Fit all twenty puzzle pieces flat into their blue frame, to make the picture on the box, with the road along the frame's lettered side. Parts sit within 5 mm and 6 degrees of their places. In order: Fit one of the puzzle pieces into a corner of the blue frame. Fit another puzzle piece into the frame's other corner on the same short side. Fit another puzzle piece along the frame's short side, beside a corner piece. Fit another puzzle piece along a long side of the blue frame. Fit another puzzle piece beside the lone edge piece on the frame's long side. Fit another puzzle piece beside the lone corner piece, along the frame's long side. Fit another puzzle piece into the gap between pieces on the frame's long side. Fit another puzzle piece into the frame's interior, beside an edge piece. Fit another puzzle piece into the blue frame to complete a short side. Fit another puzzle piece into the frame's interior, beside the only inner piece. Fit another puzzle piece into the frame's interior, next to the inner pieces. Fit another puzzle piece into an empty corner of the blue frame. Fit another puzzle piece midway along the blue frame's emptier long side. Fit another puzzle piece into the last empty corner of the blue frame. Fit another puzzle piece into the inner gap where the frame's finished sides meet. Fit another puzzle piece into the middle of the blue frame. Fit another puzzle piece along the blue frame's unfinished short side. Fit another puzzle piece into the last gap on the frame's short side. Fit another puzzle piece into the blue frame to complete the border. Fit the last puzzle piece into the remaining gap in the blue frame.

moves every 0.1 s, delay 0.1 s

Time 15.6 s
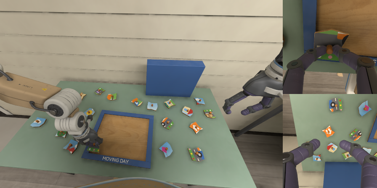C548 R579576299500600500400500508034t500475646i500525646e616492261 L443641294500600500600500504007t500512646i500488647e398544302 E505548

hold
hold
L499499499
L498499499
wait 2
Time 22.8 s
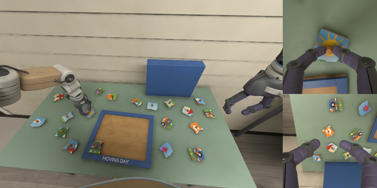C548 R579576299500600500400500508034t500475646i500525646e616492260 L415651347500600500520500598008t500512646i500487647e402551303 E505548

L500492499
L501486498500501500500
L506479496500506500500
L513475495500512501500
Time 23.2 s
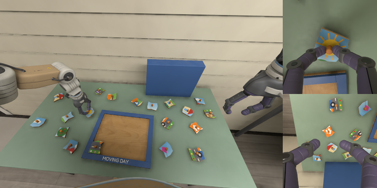C548 R579576299500600500400500508034t500475646i500525646e616492260 L416647347500600501522499598008t500511646i500487647e401549302 E505548

L525477491499523501500e507480505
L536482487499533500500
L542489484499540500500
L544495484499542500500
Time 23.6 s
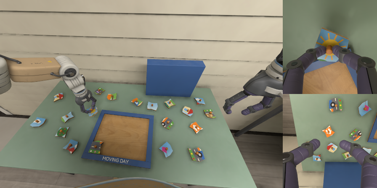C548 R579575299500600500400500508034t500475646i500525646e616492260 L427639343500600500555500583008t500511646i500487647e402541304 E505548

L544498484500541500500
L541500485500538500500
L531503488499529499500
L520506493499519499500
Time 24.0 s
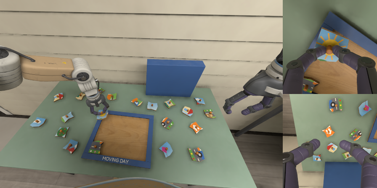C548 R579575299500600500400500508034t500475646i500525646e616492260 L444639337499600500592501540008t500511646i500487647e410539307 E505548

L508505496500509499500
hold
hold
hold
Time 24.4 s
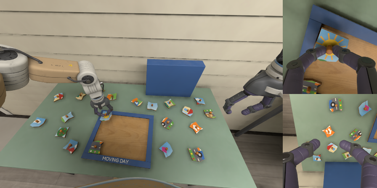C548 R579575299500600500400500508034t500475646i500525646e616492260 L447641336500600500596500529008t500511646i500487647e413540308 E505548

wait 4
L499498499
hold
hold
hold
L499500499
L499503499
L500504499500499500500
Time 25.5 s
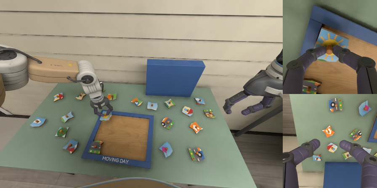C548 R579575299500600500400500508034t500475646i500525646e616492260 L447641336500600500596500529008t500511646i500487647e413540308 E505548

L500505499
L500504500
L499505499
L499505499
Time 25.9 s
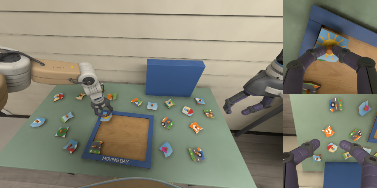C548 R579575299500600500400500508034t500475646i500525646e616492260 L447644337500600500595500530008t500511646i500487647e414541308 E505548

L499505499
L500504499
L500504499
L499504500
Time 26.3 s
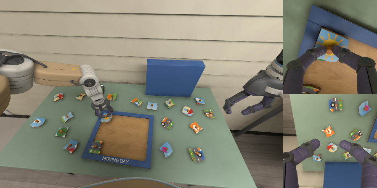C548 R579575299500600500400500508034t500475646i500525646e616492260 L447646337500600500595500530008t500511646i500487647e414543308 E505548

L498504500
L499503500
hold
hold
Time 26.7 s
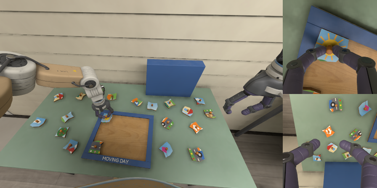C548 R579575299500600500400500508034t500475646i500525646e616492260 L447648337500600500595500530008t500511646i500487647e415545308 E505548

L499499499t500496499
Lt500498499i500503499
Lt500501500i500499500
Lt500503500i500497500
Lt500504500i500495500
Lt500513500i500487500
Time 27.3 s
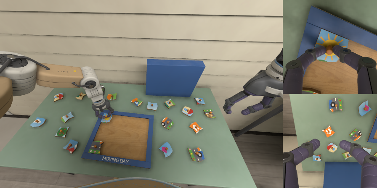C548 R579575299500600500400500508034t500475646i500525646e616492260 L447648337500600500595500530012t500514646i500485647e415545308 E505548

Li500486500
Lt500509500i500487500
Li500491500
hold
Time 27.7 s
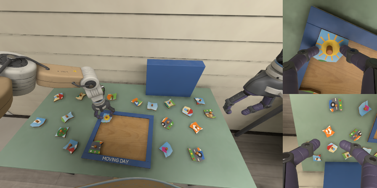C548 R579575299500600500400500508034t500475646i500525646e616492260 L447648337500600500595500530037t500526646i500472647e415545308 E505548

hold
Lt500499500i500500499
Li500501500
Li500504500
Li500505501
hold
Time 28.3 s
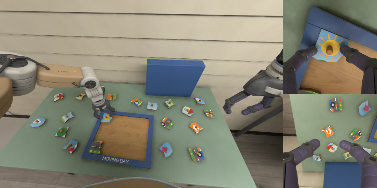C548 R579575299500600500400500508034t500475646i500525646e616492260 L447648337500600500595500530038t500525646i500471646e415545308 E505548

Lt500498500i500502500
Lt500501500i500502500
Lt500501500i500502500
Li500502500
Li500502500
Li500502500
L500498499
L500493499
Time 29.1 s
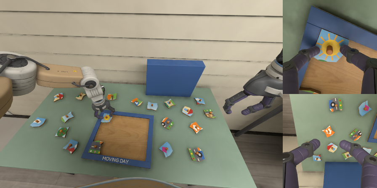C548 R579575299500600500400500508034t500475646i500525646e616492260 L447648337500600500595500530034t500526646i500475647e415545308 E505548

L500487499
L495480497500497500500i500499500
L488475494500492500500
L473479489500483500500
